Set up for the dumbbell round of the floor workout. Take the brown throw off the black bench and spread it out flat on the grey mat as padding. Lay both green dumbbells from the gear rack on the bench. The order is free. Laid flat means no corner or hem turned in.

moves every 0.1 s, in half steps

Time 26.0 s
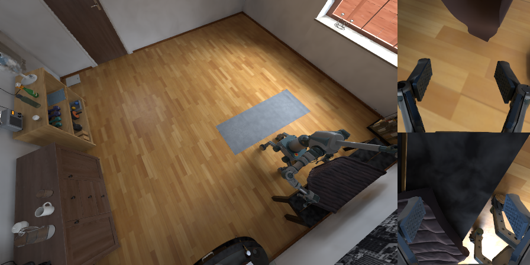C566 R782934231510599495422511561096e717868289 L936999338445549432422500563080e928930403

R579504504502484496500e544570467
R579498504500484498500e549558462
R576492502498484500500e551548462
R570488503498484500500e550538464
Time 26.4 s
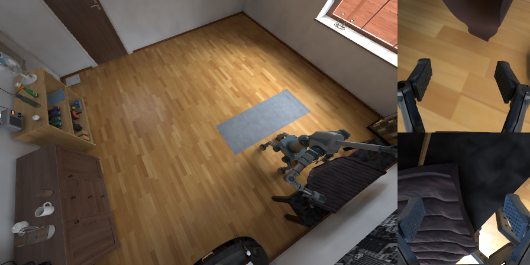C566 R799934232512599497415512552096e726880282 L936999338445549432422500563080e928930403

R562484501496484500500e546526467
R554484502496486500500e542520469
R544484503496488500500e536514475
R532486502498492502500e529510480
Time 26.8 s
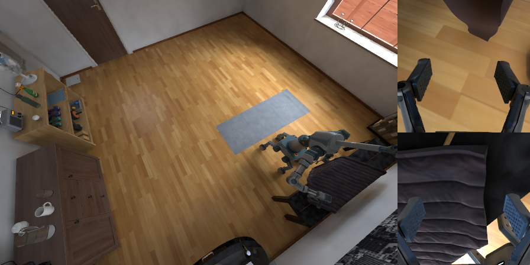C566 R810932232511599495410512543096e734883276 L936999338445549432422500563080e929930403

R520488501498494502500
R510494501
hold
hold
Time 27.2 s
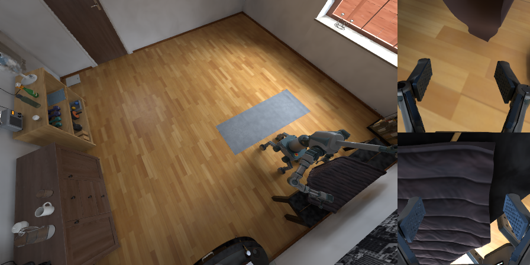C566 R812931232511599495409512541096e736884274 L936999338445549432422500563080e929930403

R500498502
hold
R500500502 L494496498
R500506502 L485498491
R500516500 L473500482
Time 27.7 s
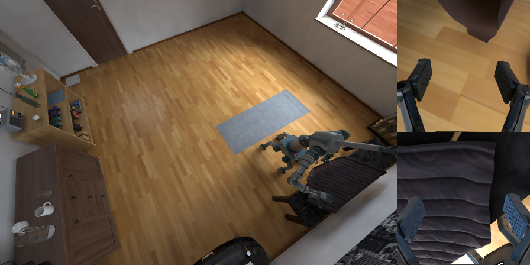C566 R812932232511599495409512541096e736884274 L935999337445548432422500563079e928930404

R500528500 L458502473
R500538500 L447502466
R500542502500502498500 L441502458
R502542502 L441502458
